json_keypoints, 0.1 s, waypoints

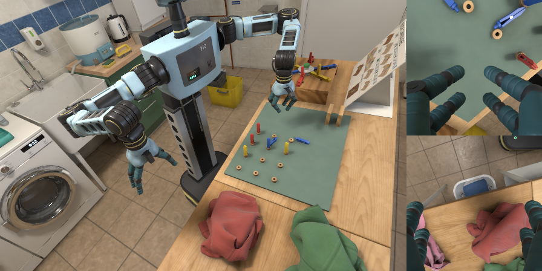R 361 -441 258, 0 0 -100, 0 100 0, 112, tips 19 -66 131, 19 66 131, -19 66 131, -19 -66 131. L 420 165 139, -2 0 -100, -58 -82 1, 21, tips 19 18 131, 19 -19 131, -19 -19 131, -19 19 131. Base. Camera 840 -543 776, -62 40 -68, 68 71 -19
{"right": {"points": [361.2, -440.7, 377.8, 361.1, -506.7, 257.9, 361.0, -375.0, 257.7], "thumb": [18.6, -65.9, 131.1], "index": [18.6, 65.7, 131.2], "middle": [-18.6, 65.7, 131.2], "ring": [-18.6, -65.7, 131.2]}, "left": {"points": [422.5, 164.3, 259.2, 407.9, 148.1, 139.4, 431.5, 181.6, 139.0], "thumb": [18.6, 18.4, 130.8], "index": [18.6, -18.8, 130.9], "middle": [-18.6, -18.6, 130.9], "ring": [-18.6, 18.7, 130.7]}, "base": [0.0, 0.0, 0.000]}

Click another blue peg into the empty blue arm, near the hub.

{"right": {"points": [361.1, -440.8, 377.8, 361.1, -506.7, 257.8, 361.0, -375.0, 257.8]}, "left": {"points": [444.3, 45.0, 229.2, 424.3, 38.3, 109.3, 463.5, 52.1, 109.2], "thumb": [18.6, 18.2, 130.1], "index": [18.6, -19.2, 131.1], "middle": [-18.6, -17.8, 130.7], "ring": [-18.6, 18.8, 130.7]}}
